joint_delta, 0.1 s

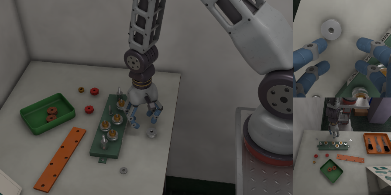R joints 24 42 128 1 9 -56, 609 -167 56, 0 0 -100, 86 52 0, 40, tips 19 -28 147, 18 28 147, -18 27 146, -18 -27 147. Torso joints 506. Base. Camera 441 735 972, 13 -73 -67, -99 -16 -2

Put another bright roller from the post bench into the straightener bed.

R507518519508463490499t500500500i500500500m500500500r500501499 B500500500
